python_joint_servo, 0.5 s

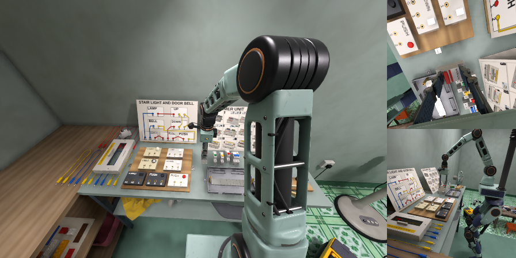R joints -5 26 8 110 -5 43 -71, 482 99 125, 2 1 -100, 100 -3 2, 44. Torso joints 351. Base. Camera 5 139 696, 76 4 -65, 5 -100 0
arm.servo_j([-0.096, 0.460, 0.145, 1.918, -0.092, 0.749, -1.248])
arm.gripper.move(0.044)
torso.move(0.351)
base.move(0.000, 0.000, 0.000)

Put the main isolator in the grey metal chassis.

arm.servo_j([0.038, 0.220, 0.154, 2.248, -0.044, 0.663, -1.418])
arm.gripper.move(0.032)
